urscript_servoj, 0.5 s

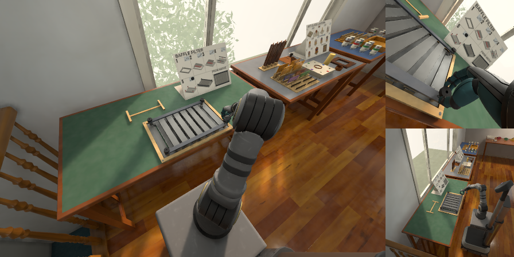R joints 61 22 8 108 46 28 -78, 399 -324 72, 0 0 -100, 97 -23 0, 24, tips 13 20 105, 20 57 105, 5 56 106. Torso joints 483. Base. Camera 6 119 652, 56 -33 -76, -51 -86 0
servoj([1.0583, 0.3888, 0.1472, 1.8837, 0.8013, 0.4926, -1.3548])
rq_move(180)
set_thumb([0.013, 0.020, 0.105])
set_index([0.020, 0.057, 0.105])
set_middle([0.005, 0.056, 0.106])
set_torso([0.483])
set_base([0.000, 0.000, 0.0000])

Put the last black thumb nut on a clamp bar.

servoj([1.0756, 0.4240, 0.1686, 1.8907, 0.8364, 0.4579, -1.4052])
rq_move(186)
set_thumb([0.013, 0.022, 0.104])
set_index([0.020, 0.056, 0.105])
set_middle([0.005, 0.054, 0.105])
set_base([0.000, 0.000, -0.0001])
